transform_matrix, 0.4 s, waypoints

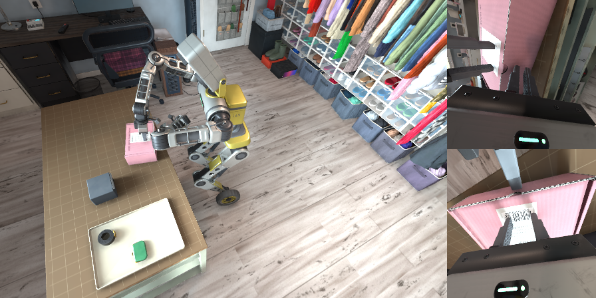R 454 3 94, 10 0 -99, 0 100 0, 39. L 386 8 51, 81 -1 -59, -59 0 -81, 10. Base. Camera 284 917 1104, -20 -57 -80, -97 25 6
right matrix: -0.995 0.004 0.101 0.454 0.004 1.000 0.000 0.003 -0.101 0.000 -0.995 0.094; gripper: 0.039
left matrix: -0.007 -0.593 0.805 0.386 -1.000 0.001 -0.008 0.008 0.004 -0.805 -0.593 0.051; gripper: 0.010
base: 0.000 0.000 0.000

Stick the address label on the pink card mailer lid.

right matrix: -0.998 0.005 0.070 0.436 0.005 1.000 0.003 0.003 -0.070 0.003 -0.998 0.090
left matrix: -0.004 -0.590 0.807 0.389 -1.000 -0.001 -0.006 0.008 0.004 -0.807 -0.590 0.051
